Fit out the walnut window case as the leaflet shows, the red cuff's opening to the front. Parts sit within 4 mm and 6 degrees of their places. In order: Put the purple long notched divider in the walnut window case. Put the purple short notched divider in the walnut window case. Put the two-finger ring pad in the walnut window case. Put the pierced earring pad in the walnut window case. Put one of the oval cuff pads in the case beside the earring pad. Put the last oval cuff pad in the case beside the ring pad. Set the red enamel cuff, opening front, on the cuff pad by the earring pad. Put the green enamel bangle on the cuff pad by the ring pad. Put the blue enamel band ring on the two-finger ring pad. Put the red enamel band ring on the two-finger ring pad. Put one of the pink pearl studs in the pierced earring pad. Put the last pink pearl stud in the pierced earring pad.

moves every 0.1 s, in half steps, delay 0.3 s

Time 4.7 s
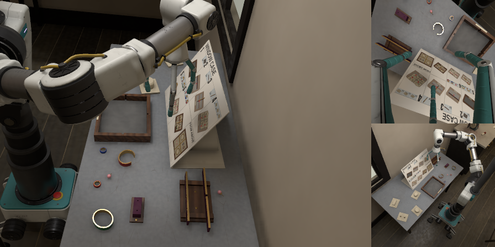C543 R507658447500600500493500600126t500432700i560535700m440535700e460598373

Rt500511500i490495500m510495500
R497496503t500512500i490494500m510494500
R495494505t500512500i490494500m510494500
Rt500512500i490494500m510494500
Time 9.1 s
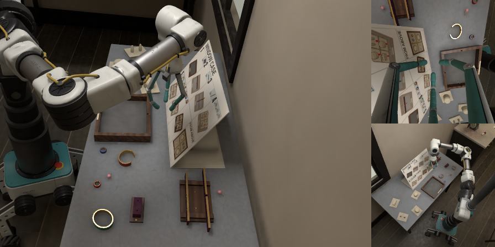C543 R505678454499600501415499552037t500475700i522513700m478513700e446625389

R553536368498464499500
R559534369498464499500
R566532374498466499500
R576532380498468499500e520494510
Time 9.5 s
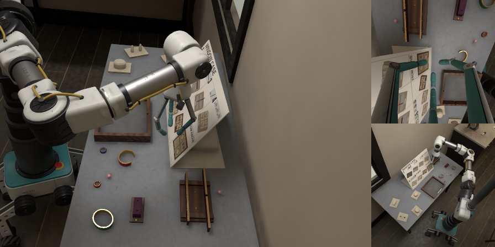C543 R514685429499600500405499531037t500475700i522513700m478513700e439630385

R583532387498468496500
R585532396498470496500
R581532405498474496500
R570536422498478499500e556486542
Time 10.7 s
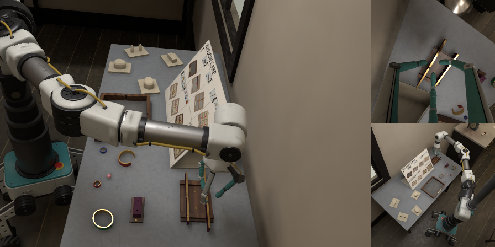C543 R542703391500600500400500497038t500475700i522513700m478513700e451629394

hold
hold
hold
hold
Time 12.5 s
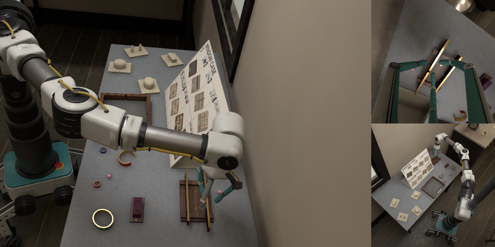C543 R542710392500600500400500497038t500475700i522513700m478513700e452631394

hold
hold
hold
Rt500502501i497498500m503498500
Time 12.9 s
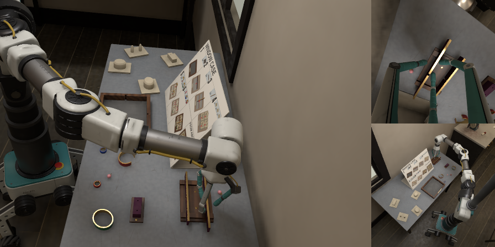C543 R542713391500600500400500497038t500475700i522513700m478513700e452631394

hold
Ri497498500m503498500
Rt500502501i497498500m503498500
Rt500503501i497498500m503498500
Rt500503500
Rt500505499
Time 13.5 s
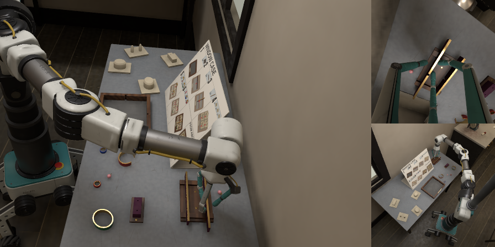C543 R542713391500600500400500497029t500478701i517510700m483510700e452631394

Rt500505499
hold
Rt500504500
Rt500504500
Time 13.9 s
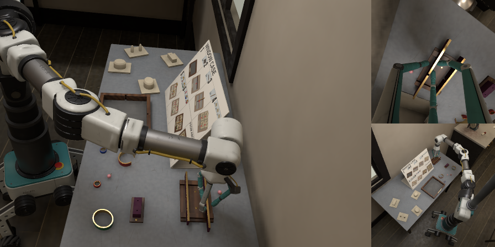C543 R542713391500600500400500497023t500483700i516509700m484509700e452631394

Rt500504500
Rt500505499
Rt500505499
R497492501t500505499
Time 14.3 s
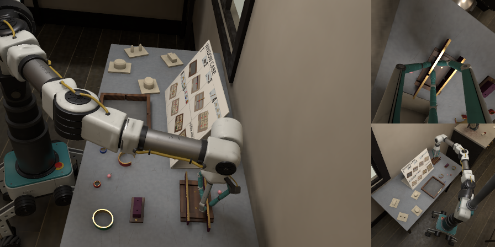C543 R542713391500600500400500497019t500488700i516509700m484509700e452631394

R497482501t500504499
R493462503t500505499i499499500m501499500
R490438505t500505498
R471424512t500506498i499498499m502498499
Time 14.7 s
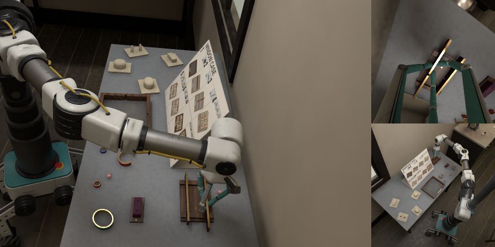C543 R542712391500600500400500497017t500493699i516510700m484510700e452631394

R445424522i499497499m502497499
R415438531i499496499m501496499
R391456539t500505498i499495499m501495499
R377474546i498495499
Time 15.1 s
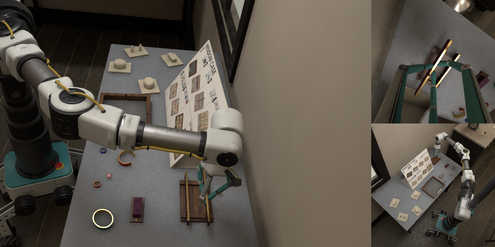C543 R537701393500600500400500497015t500495699i516510700m485510700e448629391

R368486552501498503500e405540448
R366492558
R366496565t500504499i500496499m500503500
R372494574502498501500
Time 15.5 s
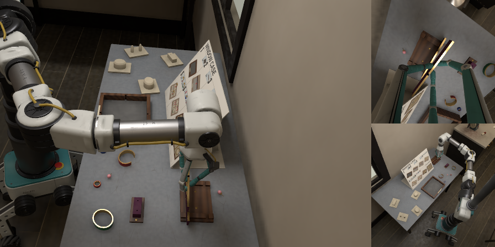C543 R521697399501600500400501497015t500494699i514511699m485507699e433633381

R376496584i502495500m499502500
R385496592502498501500
R393498602i499495499
R402498610501498503500
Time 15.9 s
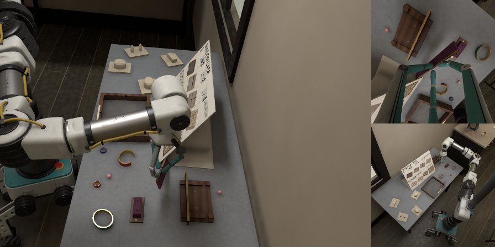C543 R500697410501600500400501496016t500494699i515511699m485509699e419638375

R411498618501498503500
R422498623
R432498630502496501500
R443498635
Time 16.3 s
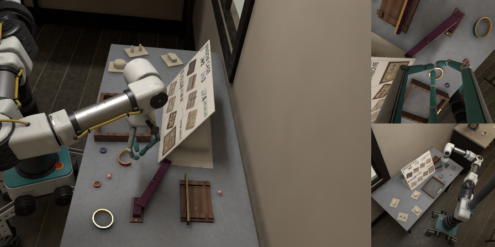C543 R484697427501600499400501495011t500497698i514506698m484509699e414638374

R451496637
R460498638502498501500
R467498634502498501500e604470549
R471502624
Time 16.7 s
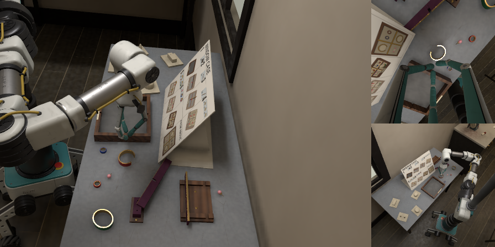C543 R474697448500600499400500494011t500497698i514506698m484509699e424636377

R475506611502498501500
R480514589
R484522564
R489526538
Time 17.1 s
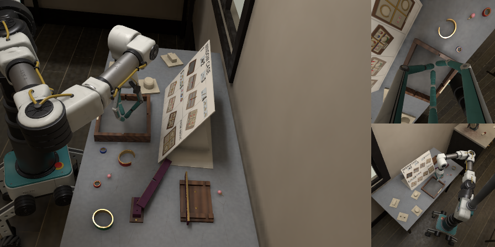C543 R469698471500600499400500493011t500497698i514506698m484509699e441631386

R492526519
R496522507
Re494486494
Re492472497
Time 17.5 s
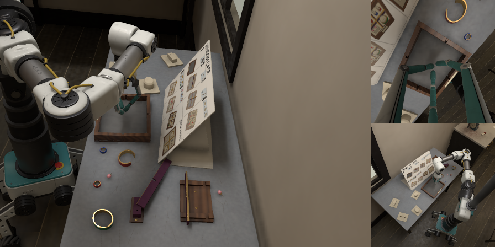C543 R468701477500600500400500493011t500497698i514506698m484509699e449631391

Re493476496
hold
hold
hold
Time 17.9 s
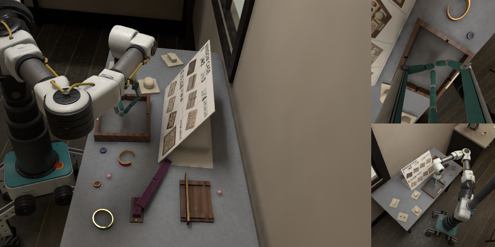C543 R468703477500600500400500492011t500497698i514506698m484509699e449628391

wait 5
R499498502
hold
hold
R501496491499502497500t500485501i501502501
R504490479500504493500t500479501i506505501m495503500
R509484453498508484500t500482501i507505501
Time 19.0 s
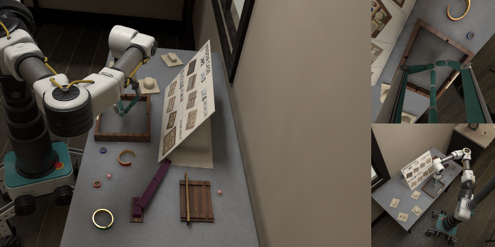C543 R468703477500600500400500492011t500497698i514506698m484509699e448627391

R515480429498512475500
R521482406496516466500m498501500
R526488388495520461500e367560432
R528494380491522458500e355572436
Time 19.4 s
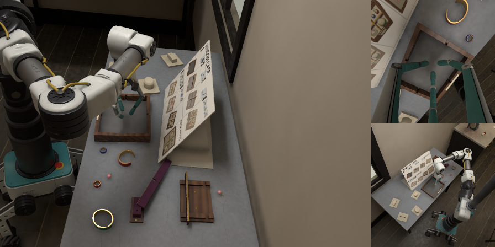C543 R470702473504600500400504495034t500476699i520511700m480511699e442629386

R531500377490522457500e350576447
R531502379490522457500e347574460
R530506381487522458500e353570473
R530508385486520460500
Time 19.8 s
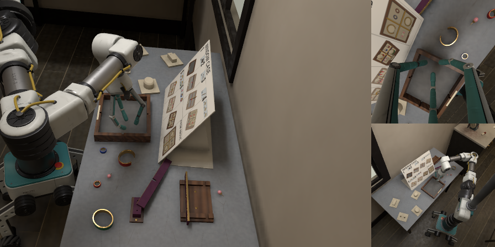C543 R476700455525597495403525505036t500476699i521512700m479512699e420639376

R529510390486518462500
R527512396485518464500
R526514398486516467500e386536506
R525514404485516469500
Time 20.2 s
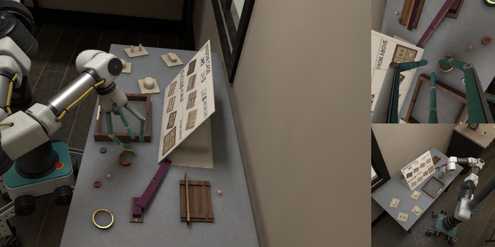C543 R483701435545588486413547514036t500476699i521512700m479512699e398649372

R524518413485514471500
R520524425486512474500
R515532441490510479500e445518512
R509536461493506486500
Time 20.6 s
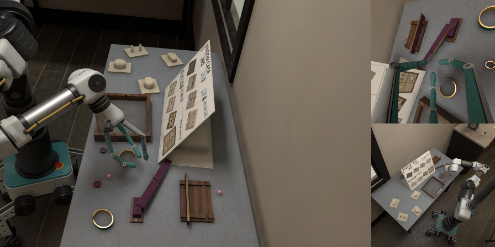C543 R488703417559577475424563517036t500476699i521512700m479512699e382654373

R504532479
R502522494
hold
R499502502
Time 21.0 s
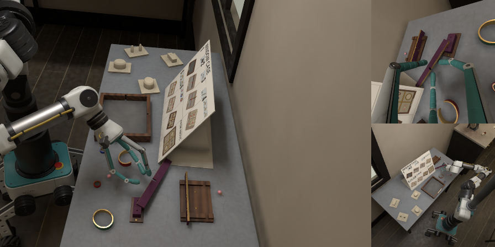C543 R491708407565568467433572517036t500476699i521512700m479512699e375656374

hold
hold
hold
hold
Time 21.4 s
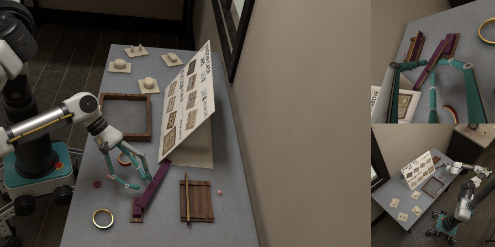C543 R492710407566568467433573517036t500476699i521512700m479512699e375656374

R503504499499500497500
R506512499
R511520498499500494500
R514522497499500494500
R518518495500500493500
R519514493
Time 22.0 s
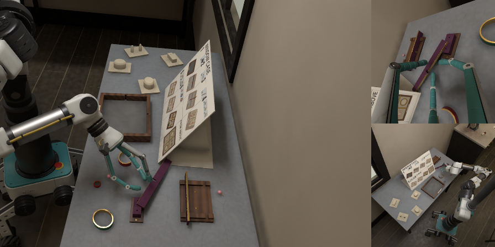C543 R493712406566567467434574517036t500476699i521512700m479512699e375657374

R519508493501500496500
R515504495
R509500497499500497500
hold
